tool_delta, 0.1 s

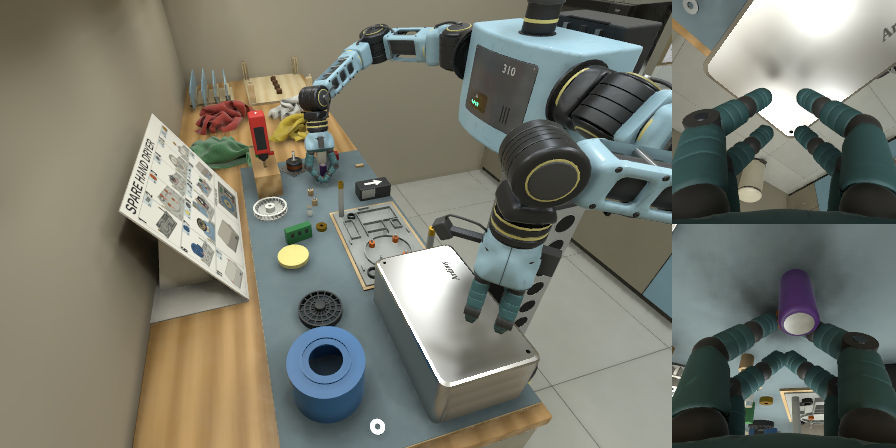R -55 547 919, 6 95 -31, 98 0 19, 7, tips 19 -11 130, 19 12 130, -19 6 128, -19 -6 128. L 194 397 311, 0 100 0, 50 0 87, 19, tips 19 18 131, 19 -18 131, -19 -17 131, -19 17 131. Base. Camera 1440, -2 62 79, 100 3 0

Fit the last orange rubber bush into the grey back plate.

R500500500500500500493t500505498i500491496m500496498r500504498 L500500500500500500499t500500500i500500500m500500500r500500500 B500500500
